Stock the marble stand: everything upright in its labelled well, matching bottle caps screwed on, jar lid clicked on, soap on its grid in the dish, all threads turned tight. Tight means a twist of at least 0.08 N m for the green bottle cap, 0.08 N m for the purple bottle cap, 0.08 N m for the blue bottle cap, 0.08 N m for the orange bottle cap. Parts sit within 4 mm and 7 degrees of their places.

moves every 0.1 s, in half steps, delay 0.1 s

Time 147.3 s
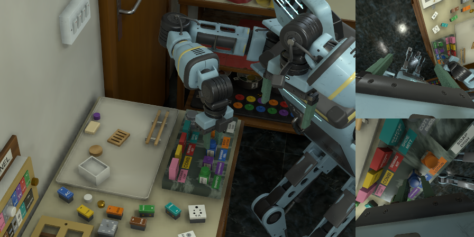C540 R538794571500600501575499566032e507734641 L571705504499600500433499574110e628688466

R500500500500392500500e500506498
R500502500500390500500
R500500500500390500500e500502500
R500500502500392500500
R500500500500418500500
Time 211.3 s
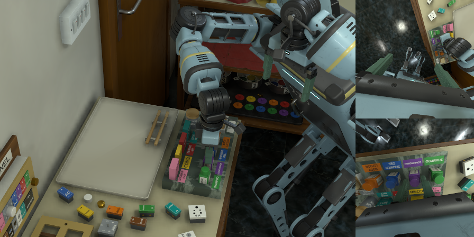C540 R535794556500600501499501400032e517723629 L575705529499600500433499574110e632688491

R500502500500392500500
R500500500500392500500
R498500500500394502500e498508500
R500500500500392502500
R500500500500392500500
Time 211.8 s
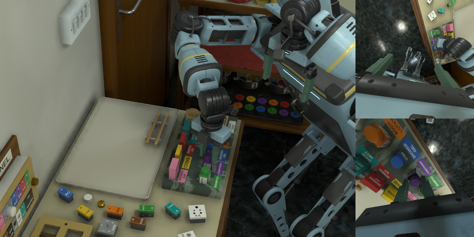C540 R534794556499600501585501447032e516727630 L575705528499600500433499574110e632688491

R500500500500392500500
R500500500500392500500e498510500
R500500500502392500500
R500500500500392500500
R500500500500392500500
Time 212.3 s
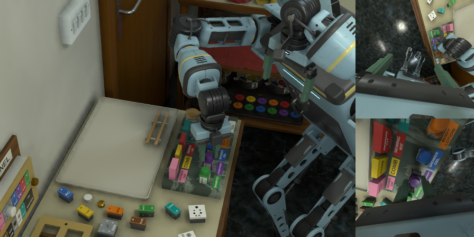C540 R534794556500600501589500545032e515730630 L575705529499600500433499574110e632688491

R500500500500392500500e500502498
R500500500500392500500
R500500500500400500500
R500500500500438500500
R500500500500478500500
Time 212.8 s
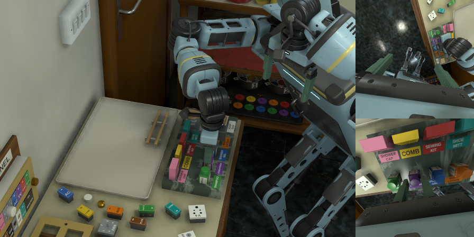C540 R535794556500600501509499600032e515733630 L576705528499600501433499574110e632688491

hold
hold
R500502500500500500487
hold
R500500500
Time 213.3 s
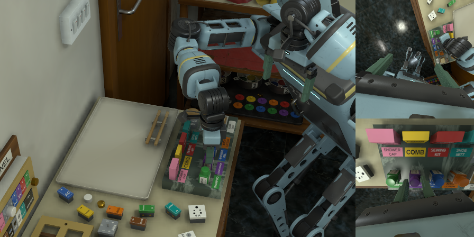C540 R535794556500600501499499600025e515733630 L575705528499600500433499574110e632688491

R500500500500502500493
hold
hold
R500500500500506500500
R500500500500544500500
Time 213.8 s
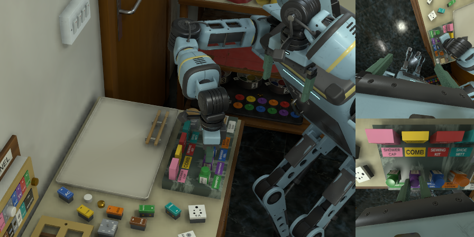C540 R535794556500600501500499600023e515733630 L575705528499600500433499574110e632688491

R500500500500586500500
R500502498500604500500e502488498
R500500498500608500500
R500500498500608500500
R500502500498610500500
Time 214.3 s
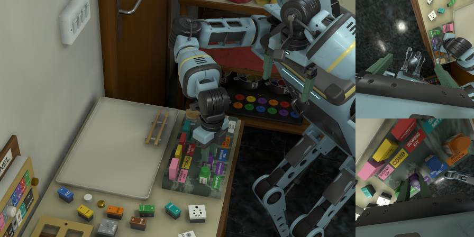C540 R535794556500600501575499567023e515731630 L575705529499600500433499574110e632688491

R500502500498608500500e502488500
R500502500500608500500
R500500498500608500500
R500502498500608500500
R500502498500608500500e504484500
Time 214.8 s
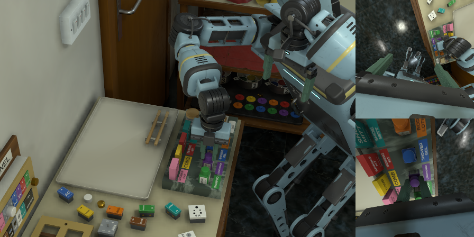C540 R535794556499600501595501470023e516729630 L575705529499600501433499574110e632688491

R500502500498608500500
R500500500498608500500
R500500498500608500500
R500500498500610498500
R500500498498610500500e506484495
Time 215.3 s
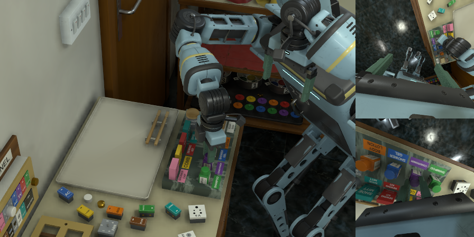C540 R535794556499600502524502403023e517725629 L575705529499600500433499574110e632688491

R500500498498608500500
R500500500500608500500
R500500500500608500500e508480495
R500500498498600500500
R500500498498562500500
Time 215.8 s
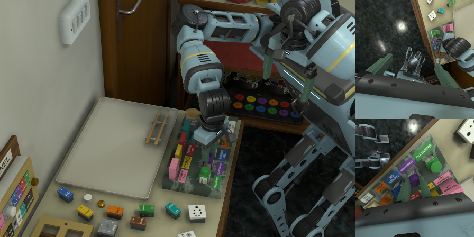C540 R535794556499600502429501429023e518721628 L575705529499600500433499574110e632688491

hold
R500500500500504500500
hold
hold
R500500500500498500510
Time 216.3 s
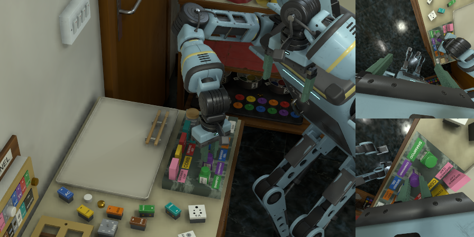C540 R535794556499600501417500444023e519719628 L575705528499600501433499574110e632688491

R500500500500498500509
hold
hold
R500500500500494500500
R500500500500456500500
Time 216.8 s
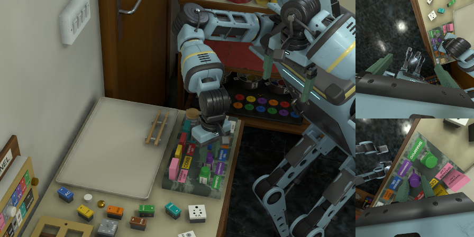C540 R535794556499600501418500442032e519719628 L575705528499600501433499574110e632688491

R500500500500414500500
R500500500500396500500
R498500500500392500500e496510502
R500500500500392500500
R500500500500392500500
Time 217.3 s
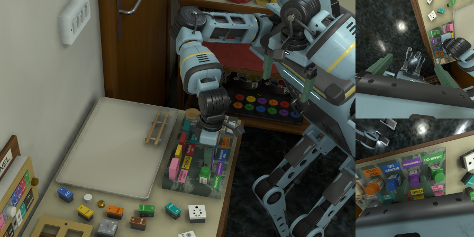C540 R534794556500600501488501401032e517723629 L575705528499600501433499574110e632688491

R500500500502392500500
R500500500500392502500
R500500500500392500500
R500500500500390500500e498508500
R500500500500392500500
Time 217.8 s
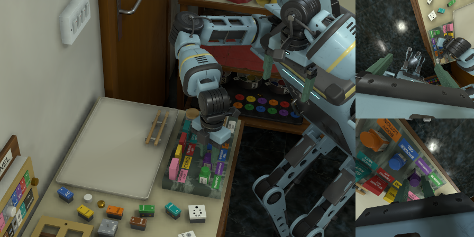C540 R535794556500600501579501439032e516727629 L575705528499600500433499574110e632688491

R500500500500392500500
R500502500500394500500
R500500500500392500500
R500500500500392500500
R500500500500392500500e498504500
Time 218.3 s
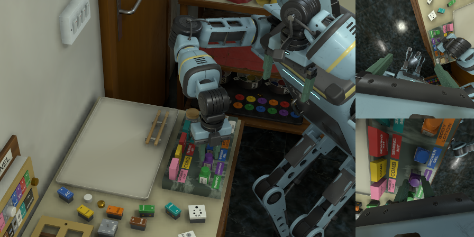C540 R535794556500600501593500537032e515731630 L575705528499600500433499574110e632688491

R500500500500394500500
R500500500500392500500
R500502500500392500500
R500500500500398500500
R500500500500436500500
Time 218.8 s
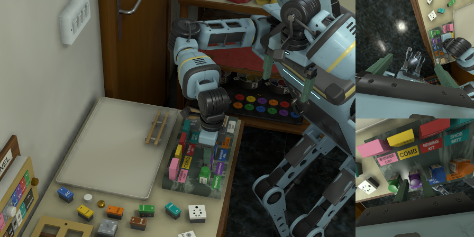C540 R535794556500600501518499598032e515733630 L575705528499600501433499574110e632688491

hold
hold
hold
R500500500500500500487
hold
hold
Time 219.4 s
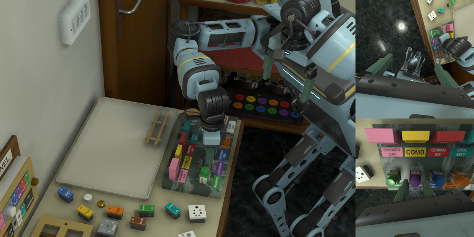C540 R535794556500600501499499600025e515734630 L575705528499600501433499574110e632688491

R500500500500500500493
R500500500500524500500e502490498
R500500500500568500500
R500500500500598500500
R500500500500608500500
